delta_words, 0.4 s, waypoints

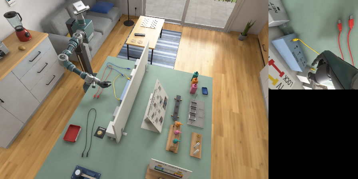R -262 1284 1043, 94 8 32, -5 99 -10, 12, tips 15 28 124, 15 66 126, 6 43 74, -10 40 66, -21 39 60. Base. Camera 2289, -1 80 60, 100 1 0

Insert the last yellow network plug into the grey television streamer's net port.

R right 51 down 26 away 69 tipnear 21 cw 3 tipleft 17 open 1t500500500i500500500m500501500r500500499l500500500 B500501500
